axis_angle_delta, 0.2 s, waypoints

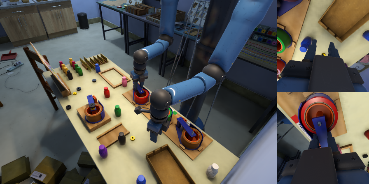R 351 -145 71, -3 -11 -99, 96 -26 0, 27. L 519 193 88, -1 0 -100, 95 31 0, 37. Base. Camera 828 456 694, -47 -59 -66, -78 62 0

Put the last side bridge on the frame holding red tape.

right position: 0.0 0.0 -0.7; rotation: 1.00 0.09 -0.04 0.5; gripper: 0.0
left position: 2.6 -4.3 -0.1; rotation: 0.01 -0.11 0.99 4.5
base: 0.0 0.0 0.0
